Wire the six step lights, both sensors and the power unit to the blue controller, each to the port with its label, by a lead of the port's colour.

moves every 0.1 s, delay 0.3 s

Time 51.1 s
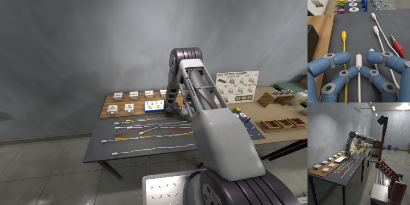C545 R583667379587550501501501400022t518481631i518519630m482508645r482492646e534545351 E494545

Rr499516492
Rr499516492
Rr499516492
hold
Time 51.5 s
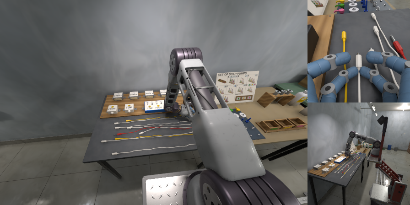C545 R583667379587550501501501400022t518481631i518519630m482508645r482491646e534545351 E494545

hold
R500496500
R500489500
R500479500
R500474500
R500477500
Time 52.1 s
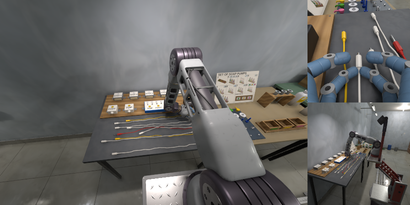C545 R583666379587550501501500400022t518481631i518519630m482508645r482491646e534543351 E494545

R500484500
R501492500
R500497500
R500500500
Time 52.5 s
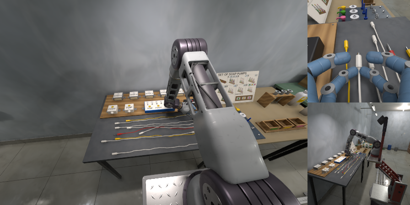C545 R583656379586550501501500400022t518481631i518519630m482508645r482491646e534535348 E494545

hold
R500500501
R498497503503500503500
R495495507506498507500
R492492509509497510500
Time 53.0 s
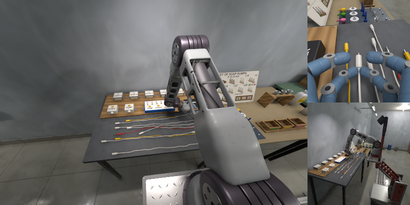C545 R583655379586550501501500400022t518481631i518519630m482508645r482491646e535534348 E494545

R490491511511496512500
R487489511511496514500
R485490510510497515500
R483490509510497515500
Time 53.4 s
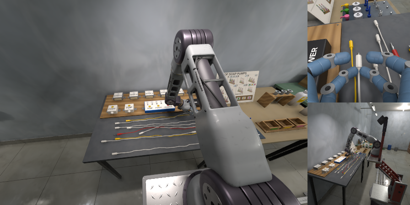C545 R581652383580559509503511401022t518481631i518519630m482508645r482491646e536525344 E494545

R482490509509497515500
R480490508508497516500
R479491508508498517500
R477490507507498517500
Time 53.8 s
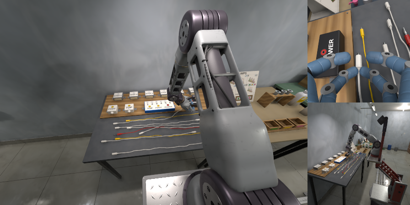C545 R573649387565572523504527404022t518481631i518519630m482508645r482491646e538514337 E494545

R475491507506498517500
R474491507505497517500
R473492507504497518500
R472491507504498518500
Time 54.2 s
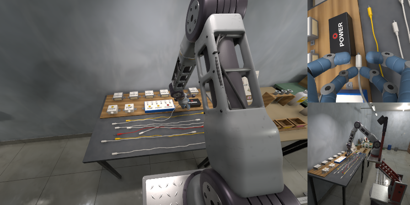C545 R563645391545583534499538407022t518481631i518519630m482508645r482491646e540506331 E494545

R471491508503498518500
R470492508501498518500
R472493509500498517500
R480495507500498513500
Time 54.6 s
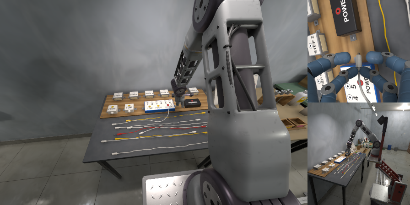C545 R550641394521589540492542410022t518481631i518519630m482508645r482491646e542500326 E494545

R488497504500499508500
R491498505500499506500
R491498506500499505500
R492498504499499505500
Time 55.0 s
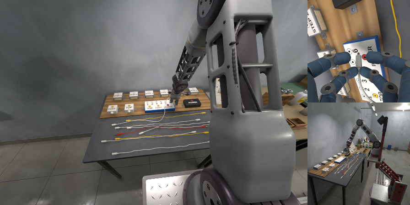C545 R539639397500591541485540410022t518481631i518519630m482508645r482491646e543499325 E494545

R492499503499499505500
R493499503498499504500
R488498507498499507500
R480497514497498512500
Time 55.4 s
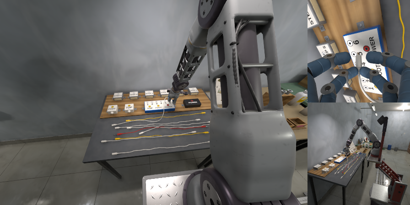C545 R535638399492591540483539409022t518481631i518519630m482508645r482491646e544500325 E494545

R474499519495497516500
R474501521493497516500
R476502521492497516500
R478502519491496515500
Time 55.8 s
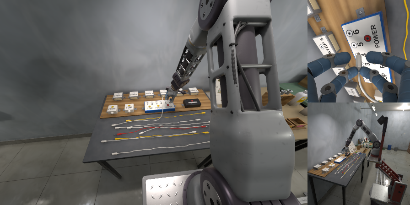C545 R528637403479591536481533407022t518481631i518519630m482508645r482491646e545503328 E494545

R482504515489496514500
R485510511487496512500
R489515507489496509500
R492518503493498505500
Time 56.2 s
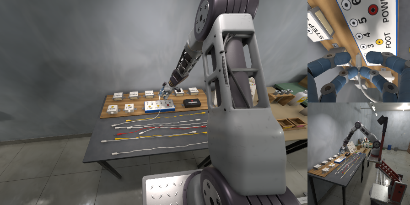C545 R517638411457587523480515403022t518481631i518519630m482508645r482491646e547513337 E494545

R494516501497499502500
hold
R499502500
hold
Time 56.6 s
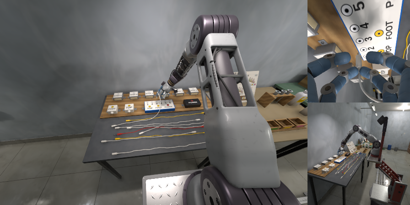C545 R512644413447585508483499401022t518481631i518519630m482508645r482491646e547523343 E494545

hold
hold
hold
R501506500
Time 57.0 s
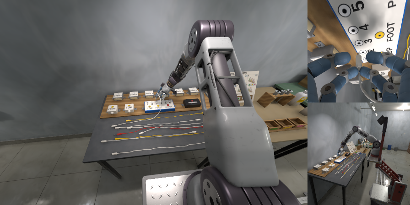C545 R511646413447584508484499401022t518481631i518519630m482508645r482491646e547524343 E494545

R502512499
R502514499
R502512499
R501508499
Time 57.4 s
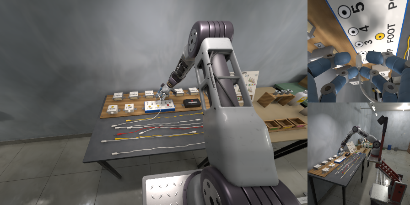C545 R512648413447584508484499401022t518481631i518519630m482508645r482491646e547525344 E494545

R500506499
R500506500
R500507500499500499500
R500508500
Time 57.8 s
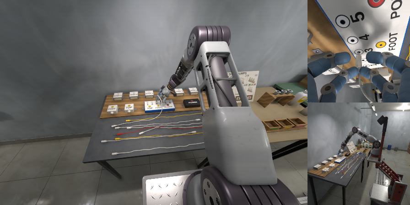C545 R512652412447584508484499401022t518481631i518519630m482508645r482491646e547528346 E494545

R499509500500500500500
R500510500
R500512500
R500512500
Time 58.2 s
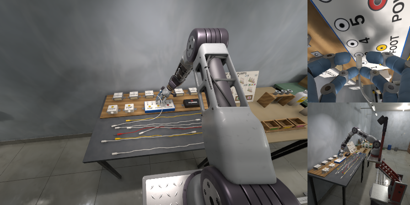C545 R512654413447584508484499401022t518481631i518519630m482509645r482492645e547530347 E494545

R500514499
hold
R499512499
R499504498
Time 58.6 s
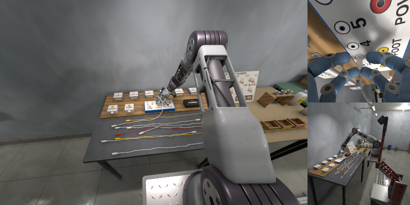C545 R512656413446584508484499401022t518481631i518519630m482510644r482493644e548531347 E494545

R499496498
R500495499
Rr500516492
Rm500484492r500518491
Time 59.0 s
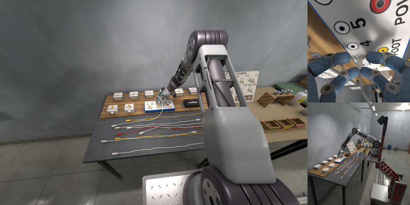C545 R512655412446584508484499401022t518481631i518519630m482509645r482492645e548530347 E494545

Rr500519490
Rm500504499r500497499
Rm500510499r500489499
Rm500511499r500489499
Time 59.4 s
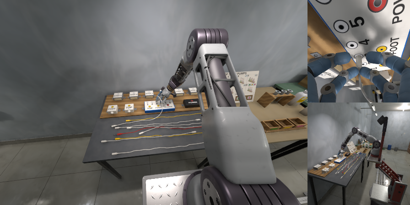C545 R512654412447585507484499401022t518481631i518519630m482509645r482492645e547529346 E494545

Rm500510501r500490501
Rm500500502r500499502
Rm500496503r500503502
Rm500494502r500505501
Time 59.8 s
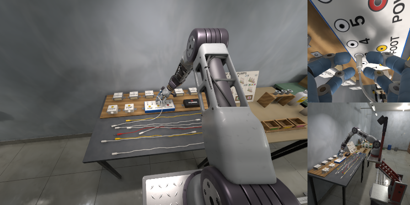C545 R512654412447585507484499401022t518481631i518519630m482518644r482483644e547529346 E494545

Rr500504501
hold
hold
hold
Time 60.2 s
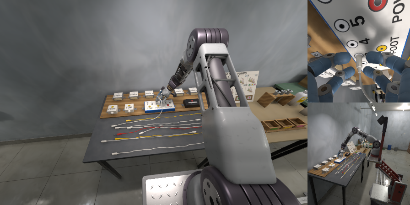C545 R512654412447585507484499401022t518481631i518519630m482514646r482486646e547529346 E494545

hold
R504491499
R510481499
R514469498
R514464497
R511466497
